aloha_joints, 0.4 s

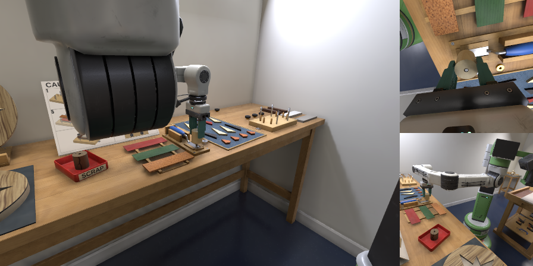R joints 41 88 92 82 -88 -87 4, 384 -533 78, 0 0 -100, 80 -60 0, 43. Torso joints 393. Base. Camera 176 213 367, 24 -91 -35, -97 -26 2
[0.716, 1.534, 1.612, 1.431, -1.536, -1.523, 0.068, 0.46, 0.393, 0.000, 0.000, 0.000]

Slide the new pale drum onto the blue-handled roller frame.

[0.718, 1.507, 1.646, 1.426, -1.514, -1.486, 0.069, 0.68, 0.396, 0.000, 0.000, 0.000]
